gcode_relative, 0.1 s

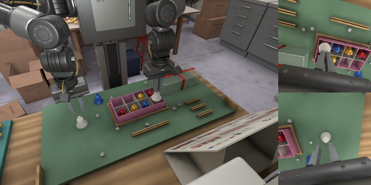R 501 -273 107, 0 0 -100, 11 -99 0, 24. L 523 51 122, 0 1 -100, 3 -100 -1, 5. Base. Camera 963 -211 540, -70 29 -66, 38 93 0

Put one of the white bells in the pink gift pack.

T2 G91 G1 X0.0 Y0.0 Z0.0 A0.0 B0.0 C0.0 S0.0
